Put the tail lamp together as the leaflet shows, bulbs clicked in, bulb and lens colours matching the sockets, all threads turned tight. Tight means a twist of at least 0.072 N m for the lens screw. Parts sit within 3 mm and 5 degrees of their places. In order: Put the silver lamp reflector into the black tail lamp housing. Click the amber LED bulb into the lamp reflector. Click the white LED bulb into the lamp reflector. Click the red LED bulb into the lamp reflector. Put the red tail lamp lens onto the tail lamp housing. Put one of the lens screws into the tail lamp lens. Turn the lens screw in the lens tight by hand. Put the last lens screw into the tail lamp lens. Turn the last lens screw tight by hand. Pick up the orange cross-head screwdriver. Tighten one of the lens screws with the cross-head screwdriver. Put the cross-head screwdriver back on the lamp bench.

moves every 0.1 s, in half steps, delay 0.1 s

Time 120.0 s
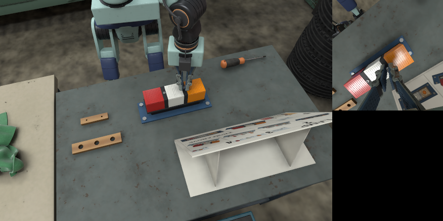C559 R514651359501600500598499479007e455531402

R499502499500608500500e529490516
R499502499500608503500
R499502499500608503500
R499502499500606500500
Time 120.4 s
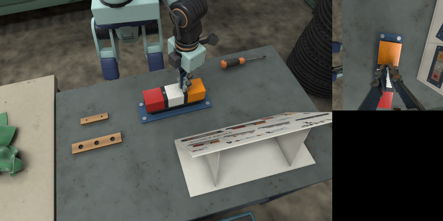C559 R515651359501600500551500414007e462528406

R499502499500606500500e522494515
R499502499499606501500
R499502499499596501500
R499502499499580501500
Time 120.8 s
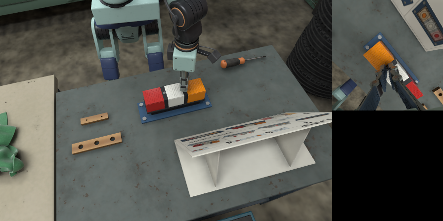C559 R515651359501600500474500404007e468527410

R499502499500548500500
hold
hold
R499502499499498501510
